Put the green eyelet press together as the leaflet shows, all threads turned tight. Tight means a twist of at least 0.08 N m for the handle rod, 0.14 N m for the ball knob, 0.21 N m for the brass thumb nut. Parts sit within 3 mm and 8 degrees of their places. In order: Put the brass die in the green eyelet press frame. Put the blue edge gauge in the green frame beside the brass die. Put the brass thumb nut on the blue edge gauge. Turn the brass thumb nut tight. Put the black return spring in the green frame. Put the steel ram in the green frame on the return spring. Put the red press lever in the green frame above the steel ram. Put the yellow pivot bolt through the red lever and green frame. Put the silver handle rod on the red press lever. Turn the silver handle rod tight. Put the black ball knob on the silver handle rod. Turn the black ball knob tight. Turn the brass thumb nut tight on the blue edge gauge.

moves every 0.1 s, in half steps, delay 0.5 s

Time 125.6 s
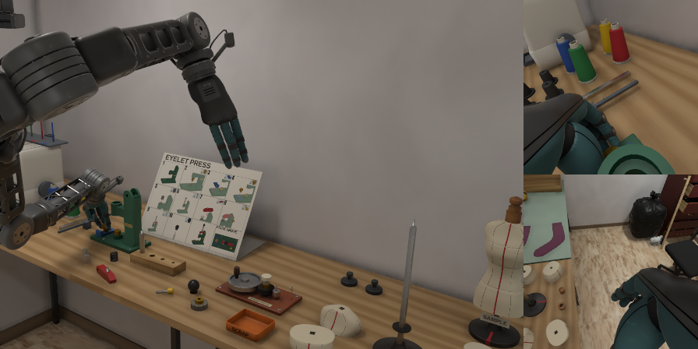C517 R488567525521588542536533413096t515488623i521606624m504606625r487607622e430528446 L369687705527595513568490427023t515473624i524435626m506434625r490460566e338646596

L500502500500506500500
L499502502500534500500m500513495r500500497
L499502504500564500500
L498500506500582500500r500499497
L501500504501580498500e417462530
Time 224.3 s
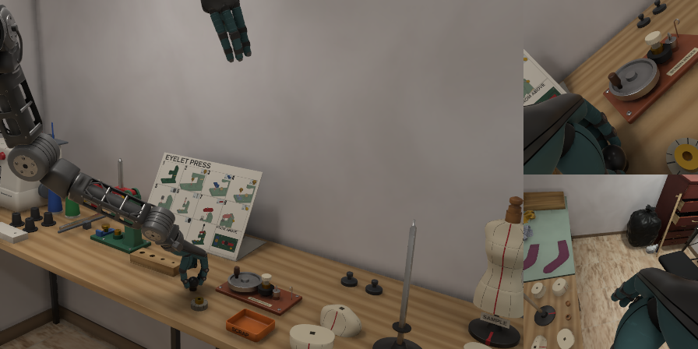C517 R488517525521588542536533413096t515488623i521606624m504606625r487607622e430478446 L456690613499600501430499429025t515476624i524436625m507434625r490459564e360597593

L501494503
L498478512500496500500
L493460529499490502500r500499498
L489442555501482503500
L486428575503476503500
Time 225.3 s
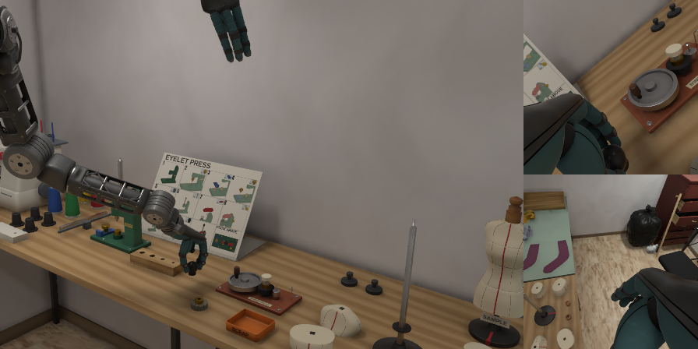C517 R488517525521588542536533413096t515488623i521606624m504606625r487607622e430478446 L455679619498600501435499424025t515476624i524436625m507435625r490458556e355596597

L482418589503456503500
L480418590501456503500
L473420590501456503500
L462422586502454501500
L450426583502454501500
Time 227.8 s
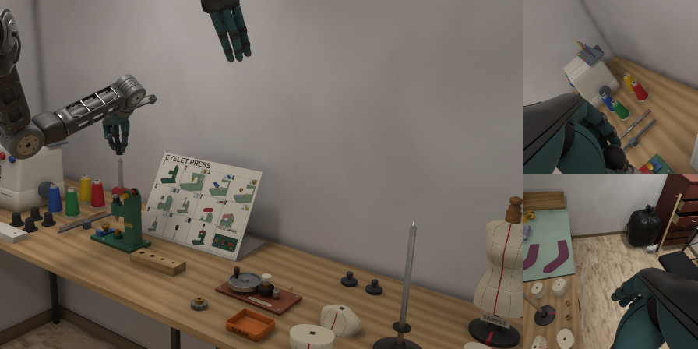C517 R488517525521588542536533413096t515488623i521606624m504606625r487607622e430478446 L387614695501600498571498430025t515476624i524436625m507435625r490458556e343589614

L503512499501500504500
L502514501
L500514500
L501512498
L500510500
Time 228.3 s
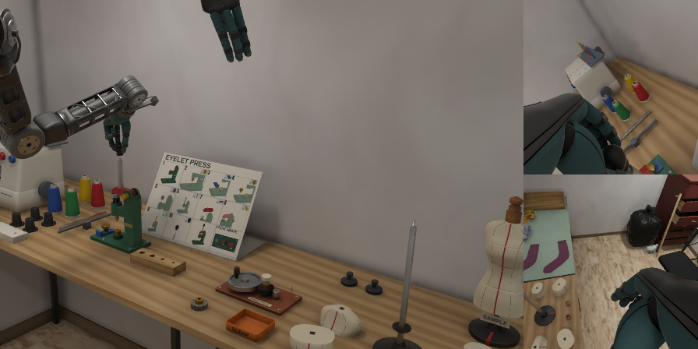C517 R488517525521588542536533413096t515488623i521606624m504606625r487607622e430478446 L387615695498600498571500430025t515476624i524436625m507435625r490458556e343588614

L500506500
hold
hold
L502502501498548499500
L502504501498598499500e394490485
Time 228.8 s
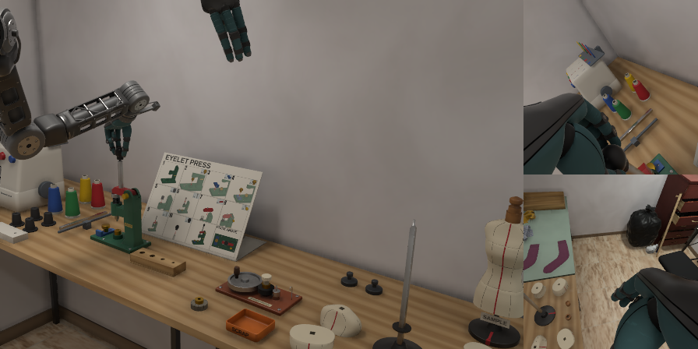C517 R488517525521588542536533413096t515488623i521606624m504606625r487607622e430478446 L387619695496600499571502430025t515476624i524436625m507435625r490458556e344589614

L497504497500620500500
L501502496500622500500
L501504496501622498500e387448498
L501502498501622498500
L501502498501612498500
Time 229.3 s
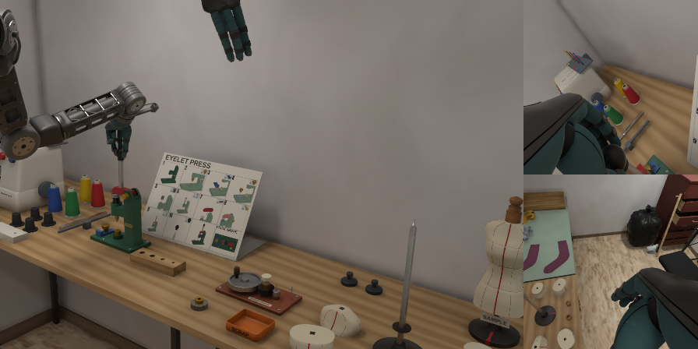C517 R488517525521588542536533413096t515488623i521606624m504606625r487607622e430478446 L388619695496600499554501416025t515475624i524436625m507435625r490458556e340589613

L501502498499600497500
L501500498499594497500e470440541
L500500500499592497500
L500502500501590498500
L500500500500594500500
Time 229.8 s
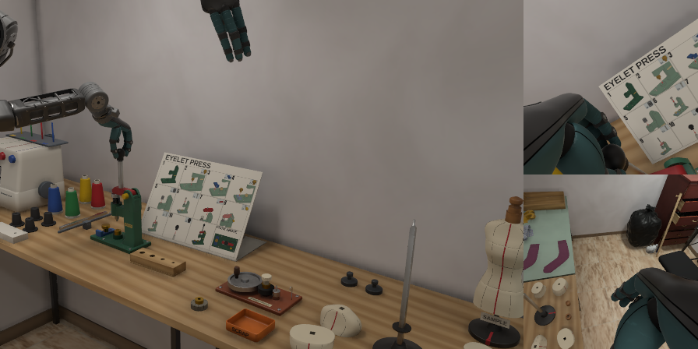C517 R488517525521588542536534413096t515488623i521606624m504606625r487607622e430477446 L388619695496600502450500413024t516475624i524437625m507435625r490458556e310578612

L499500497500600500500
L499502497500606500500
L500502500500612500500
L500500500500600500500
L498498499498558499500
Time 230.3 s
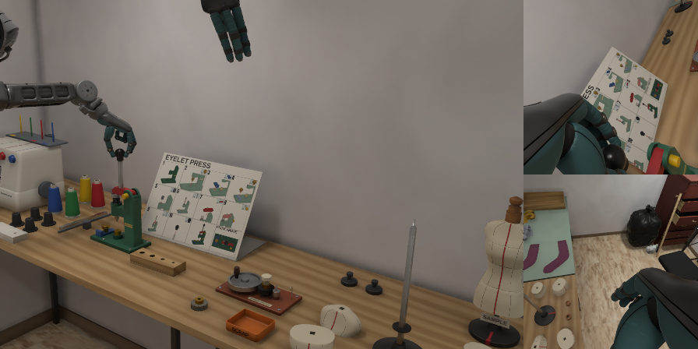C517 R488517525521588542536533413096t515488623i521606624m504606625r487607622e430478446 L388619695500600503402500479024t516475624i524437625m507435625r490458556e304563623

L498500499
L500500500500502500500t499488497r500499500
hold
L500498500501500503500t500493499i499504499m500503499
L501496503500496506500t500499500i500501500m500501500r500501500
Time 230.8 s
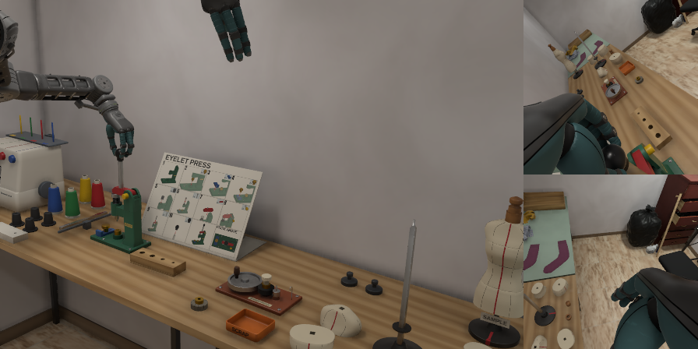C517 R488517525521588542536533413096t515488623i521606624m504606625r487607622e430478446 L388619694503600501424501565025t516475624i524436625m507435625r490458556e322556639

L503494505499478508500t501502500i500498500m500498500
L501496504498434506500t501503500i500496500m500496500
L499500502499400502500t501504500i500495500m500495500
L496502499500386500500
L500498500501388498500t500500499m500498500e440548424
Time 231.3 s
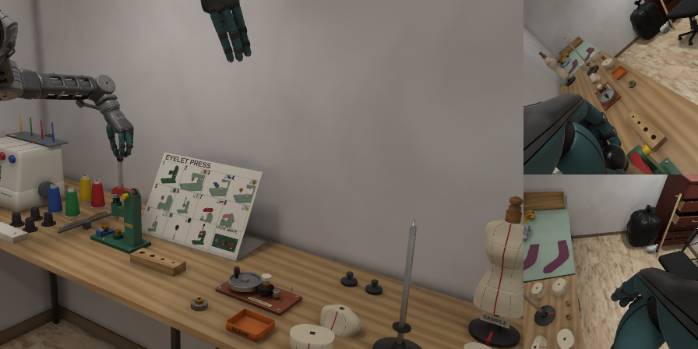C517 R488517525521588542536533413096t515488623i521606624m504606625r487607622e430478446 L388619694502600501424500565025t515476624i524436626m507435625r490457556e323556640

L502498501501394498500t499499500i500496500m500498500r500501504e469564421
L503500499501400498500r500501505
L502500501501400498500r500500507e497548444
L499500502500400500500i499499499r500501506
L501502498500396500500i499500500
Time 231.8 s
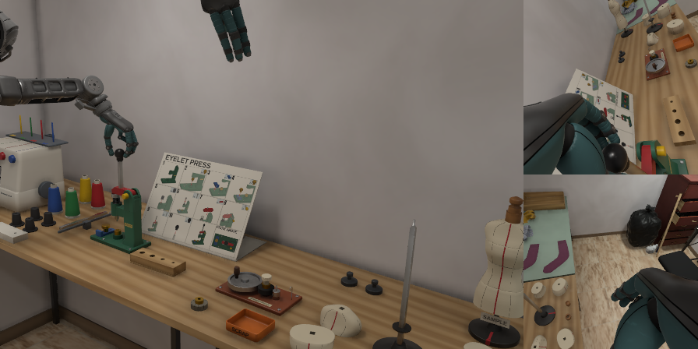C517 R488517525521588542536533413096t515488623i521606624m504606625r487607622e430478446 L387619695497600500400497500035t516480624i525431626m507429625r490458556e311561630

L500500500502388501500
L500500500500380500500r500500501
L500500500500378500500r500500501
L499502502499378502500
L500502500499378504500e622522518
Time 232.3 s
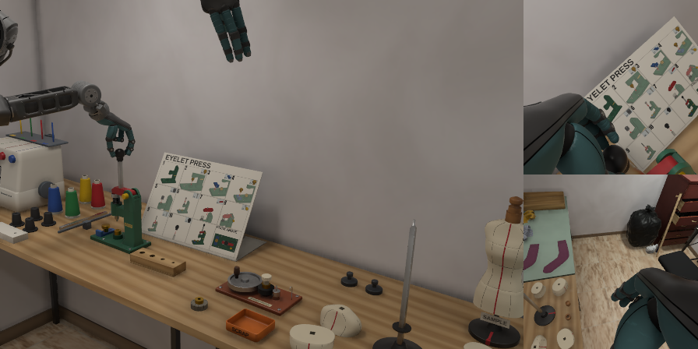C517 R488517525521588542536533413096t515488623i521606624m504606625r487607622e430478446 L387619695499600499439498421037t515479624i524427625m507427625r490459564e307575614

L501500498499392504500
L500498500499436502500
hold
hold
L500502500499500502500
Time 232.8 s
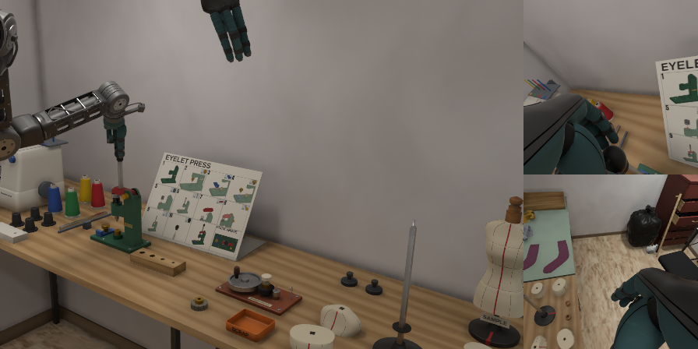C517 R488517525521588542536533413096t515488623i521606624m504606625r487607622e430478446 L387619695501600499550499414037t515479624i524427626m507427625r490460566e336590610

hold
hold
L499500497t500495500i500506500m500505500
L497502495497500501500
L497502495i500507500m500505500
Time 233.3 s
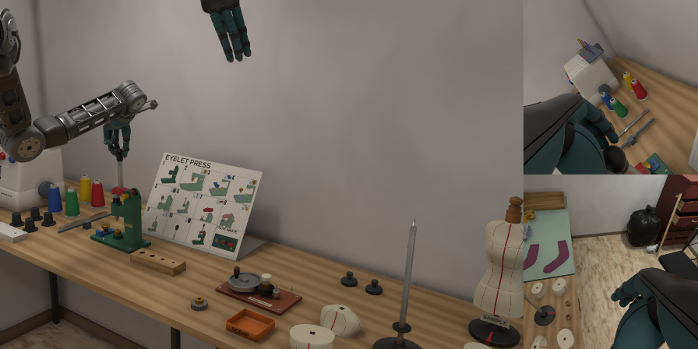C517 R488517525521588542536533413096t515488623i521606624m504606625r487607622e430478446 L387619695500600500572500431037t515479624i524427626m507427625r490460566e344590612

Lt500501500i500507500m500505500
L500500500501502498500t499500500i500502499m500501500
L500500500501510498500t500494499i500503499m500502499
L501502498500550500500t501488497i499504498m499502498r500500497
L500502500500594500500t501487497i499506498m499504498e400490485
L498502499500618500500i499507498r500500497
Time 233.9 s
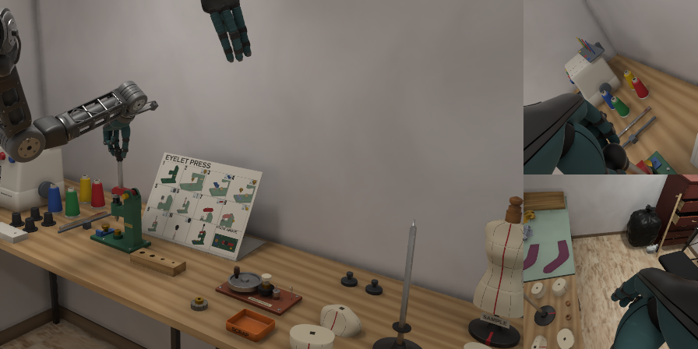C517 R488517525521588542536533413096t515488623i521606624m504606625r487607622e430478446 L387619694499600499573499431029t516476624i524432626m507432625r490460566e344590612

L500500500500622500500t500490498i499508498m500505499r500500497
L500500500500622500500r500500497
L500500500499622497500t499490498
L500500500499616497500r500500497
L500500500499608497500
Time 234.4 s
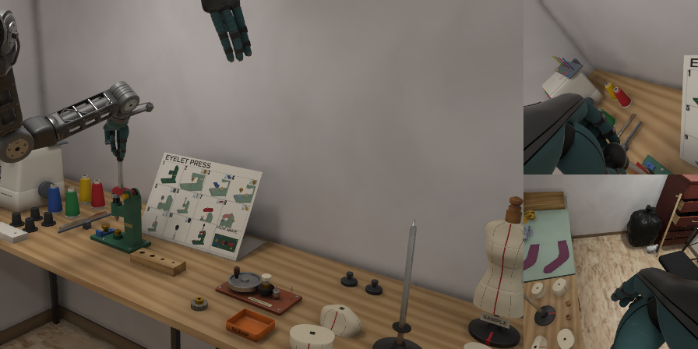C517 R488517525521588542536533413096t515488623i521606624m504606625r487607622e430478446 L387619694499600499545499411026t516474624i524433626m506433625r490460564e334590610

L500500500501602498500
L500500500501600498500r500499498
L500500500499598497500
L500500500498604499500
L500500500500610500500t501489498r500499499
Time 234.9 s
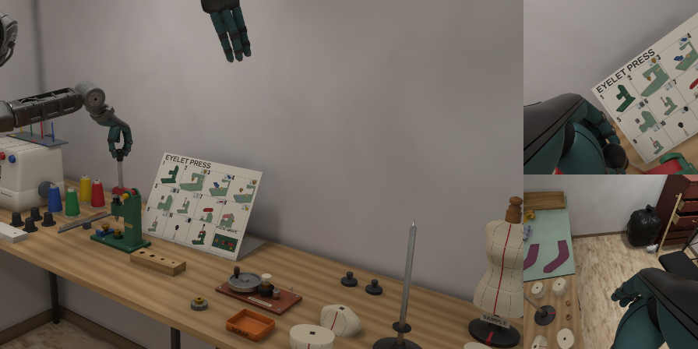C517 R488517525521588542536534413096t515488623i521606624m504606625r487607622e430478446 L387619694497600499435498424025t515474624i524434625m506433625r490460559e307574615

L502500501500616500500
L503500499500614500500
L500498500501576498500
L500498500500532500500
L498500499500506500500
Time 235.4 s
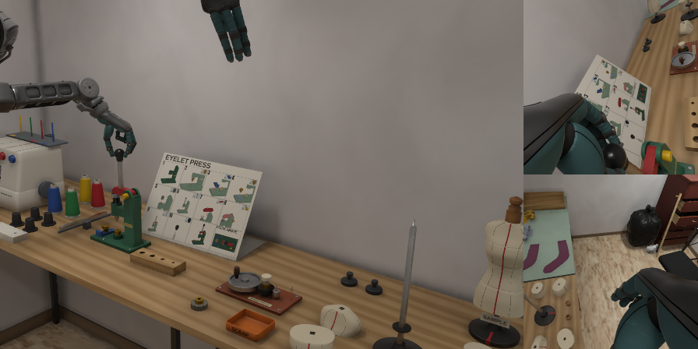C517 R488517525521588542536533413096t515488623i521606624m504606625r487607622e430478446 L387619694498600500400498496025t515474624i524434625m506434625r490459557e309565626

hold
hold
L500498500499496502500t500493498i499504499m500502499r500499500
L500498500497486501500t500499500i500501500m500501500r500499500
L500498500500448500500t500502500i500498500m500498500r500501500
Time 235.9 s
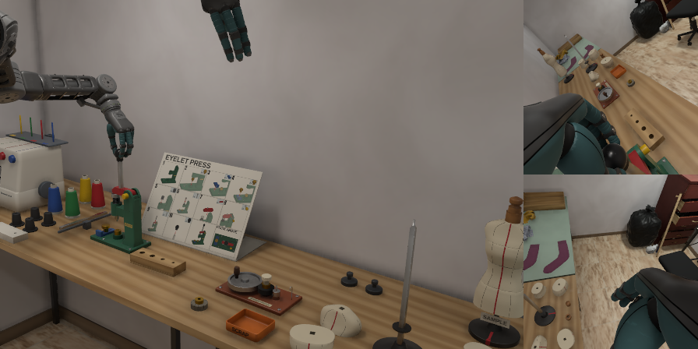C517 R488517525521588542536533413096t515488623i521606624m504606625r487607622e430478446 L387619694499600501424499565025t515474624i524434625m506434625r490458556e324557639

L500500500500408500500t500504500i500496500m500496500r500501500
L496500499500388500500t501504500i500495500m500495500
L500498500500388500500i500496500
L500498500500394500500t500501500i500497500r500501505
L500500500501402498500m500499500r500502506
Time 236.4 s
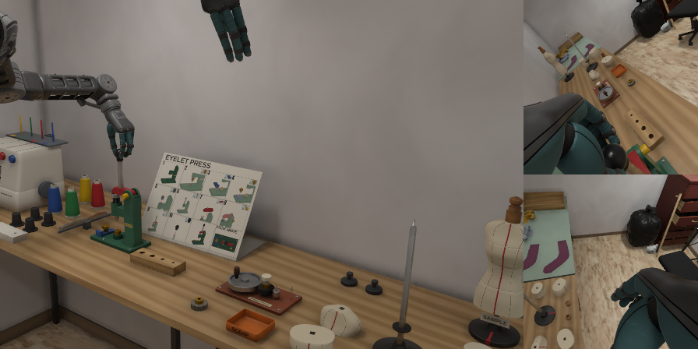C517 R488517525521588542536533413096t515488623i521606624m504606625r487607622e430478446 L387619694498600500422499562027t515475624i524434626m506433625r490457556e324558639

L500500500501404498500r500502506
L503502499500404500500r500500505
L502500501500402500500r500500504
L500500500502396501500
L499502502502386501500
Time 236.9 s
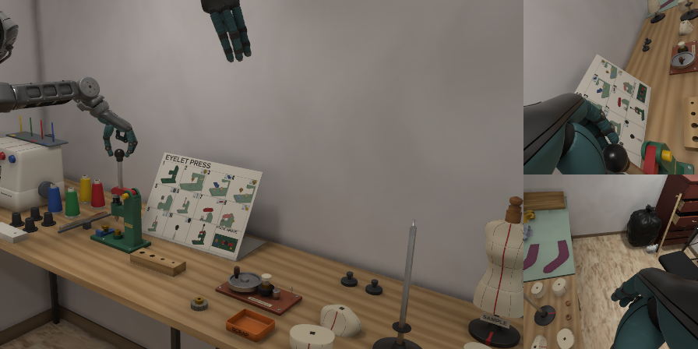C517 R488517525521588542536533413096t515488623i521606624m504606625r487607622e430478446 L387619694497600499403497477036t515480625i524428626m506428625r490458557e307566623

L500502500500378500500
L500500500499376502500
L500500500499378502500e617534516
L500500500499380502500
L500498500499412502500
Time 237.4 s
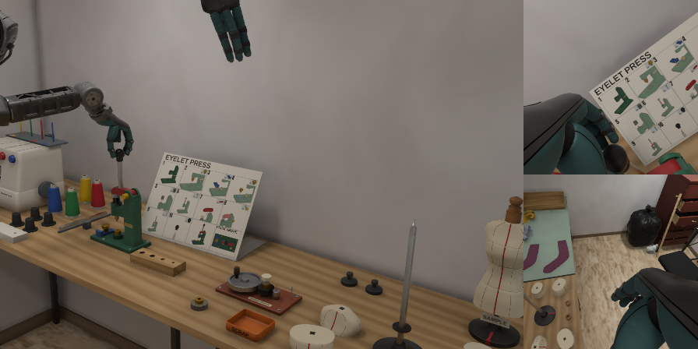C517 R488517525521588542536533413096t515488623i521606624m504606625r487607622e430478446 L387619694499600499456498410037t515479624i524427626m506427625r490460565e308576613

L501500498499460504500
hold
hold
L500502500t500497500i500503500m500502500
Lt500495500i500506500m500505500
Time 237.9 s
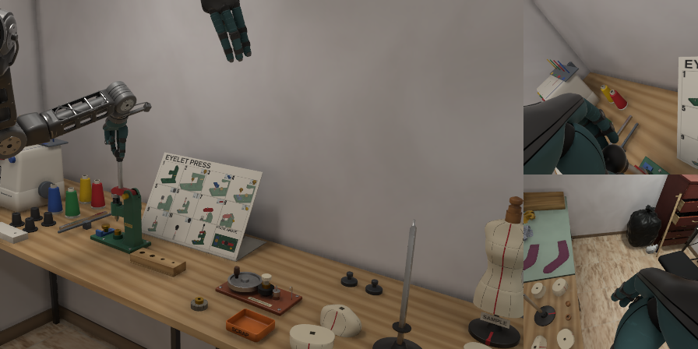C517 R488517525521588542536533413096t515488623i521606624m504606625r487607622e430478446 L387619694501600499559499419037t515479624i524427626m506427625r490460566e335588612

L498502499t500495500
Lt500495500i500506500m500505500
Lt500501500i500506500m500505500
L500500500500510500500i500501500m500505500
L500502500498550499500t500496499i499502499m500501499
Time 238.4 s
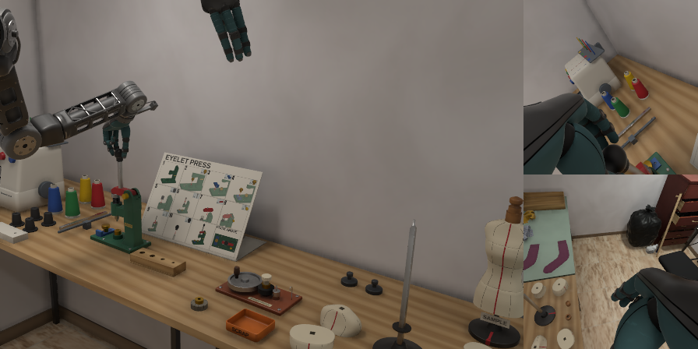C517 R488517525521588542536533413096t515488623i521606624m504606625r487607622e430478446 L387619694500600499572500431036t515479624i524428626m506428625r490460566e341589614

L500504500498594499500t500489498i499503499m500501499r500500499e399486487
L498502499500618500500t500486497i499506498m500502498r500500497
L500500500501622498500t500490498
L501500498499622497500m500503499r500500497e395448500
L501500498499620497500t500490498i499507498m500504499r500500497
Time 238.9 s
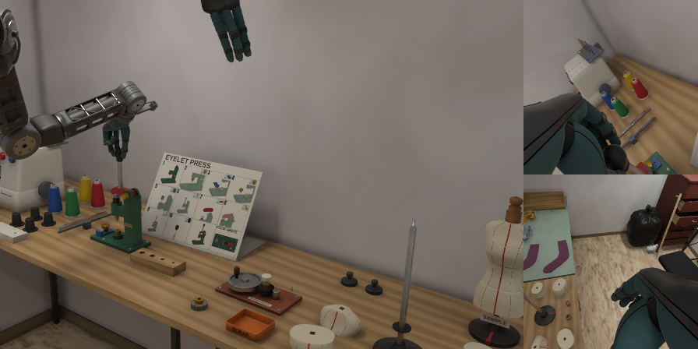C517 R488517525521588542536533413096t515488623i521606624m504606625r487607622e430478446 L387619694500600499571500429028t515478625i524434626m506434626r490460566e340589613

L500498500501612498500
L502498501501604498500t500489498r500500497
L502500501499598497500r500499497
L502498501499596497500t501489497
L502498501499596497500e521472545
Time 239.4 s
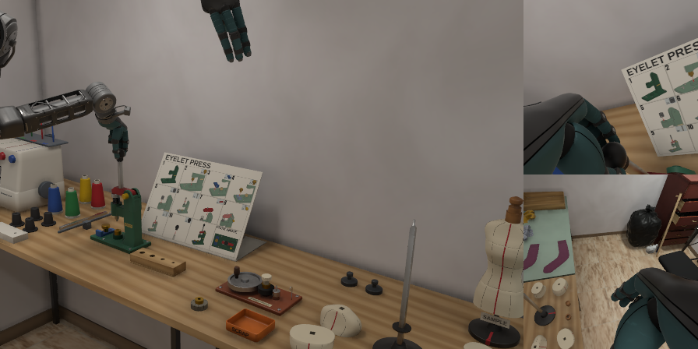C517 R488517525521588542536533413096t515488623i521606624m504606625r487607622e430478446 L387620694498600498481498402025t515474624i524434625m506434625r490460563e314581611

L502500501500600500500r500499498
L503498499500604500500
L501498498500610500500
L501500498500616500500r499499499
L502498501500590500500
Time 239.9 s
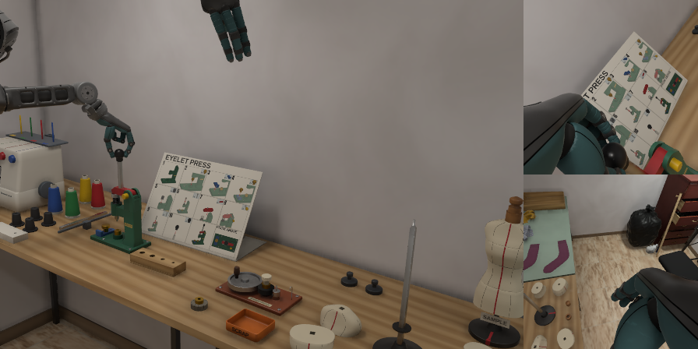C517 R488517525521588542536533413096t515488623i521606624m504606625r487607622e430478446 L387619694498600500406498466024t515474624i524434625m506435625r490459558e305563624

L499496502500544500500
Lt500491498m500503499r500499500
Lt500493499i499506499m500502500
hold
Lm500502499
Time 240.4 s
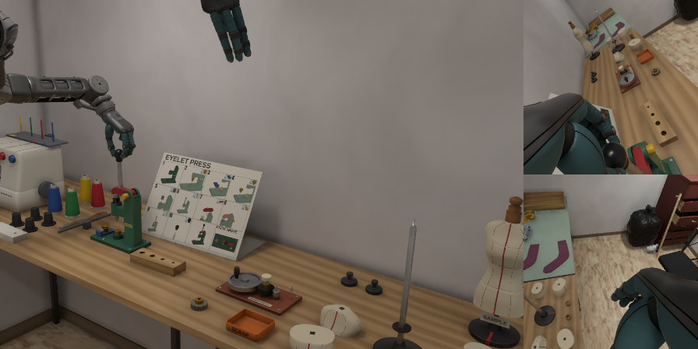C517 R488517525521588542536533413096t515488623i521606624m504606625r487607622e430478446 L387619694498600501413498550024t515474624i524434625m506435625r490458556e319558637

Lt500492498
hold
hold
L502496501498498499500t500494499i500504499m500501500
L501494503498488499500t500498500i500501500
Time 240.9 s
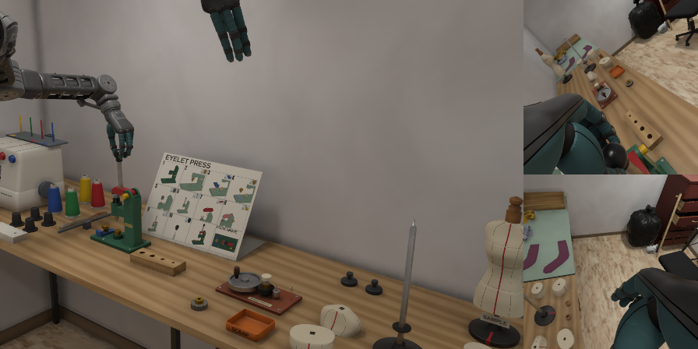C517 R488517525521588542536533413096t515488623i521606624m504606625r487607622e430478446 L387619694499600501424498565025t515474624i524434626m506434625r490457556e324556640

L502496501500448500500t500501500i500499500m500499500
L500498500500406500500t500503500i500497500m500497500e423530444
L496500499500388500500t501505500i499493500m500494500
L497498501500388500500t501504500r500502504e433540426
L500498500501394498500t500502500i500497500r500501505e454546428
L501500498501400498500r500501505
L500500500500404500500t500499500r500501506e484532453
L500500500500404500500
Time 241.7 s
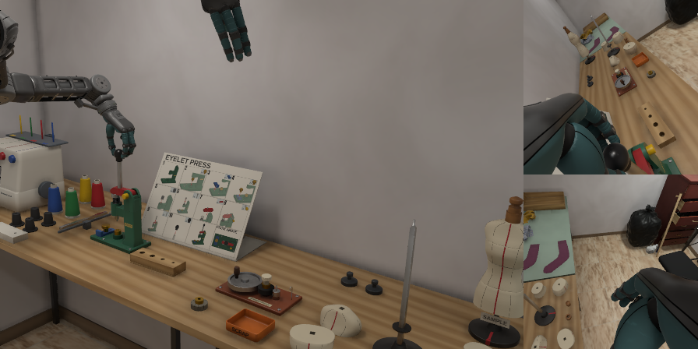C517 R488517525521588542536533413096t515488623i521606624m504606625r487607622e430478446 L387619694498600500406498535029t515477625i524432626m506433625r490457556e316559634

L500502500500404500500r500501504
L500502500502396501500
L500500500499386502500
L500500500499378502500
L499500502499376502500
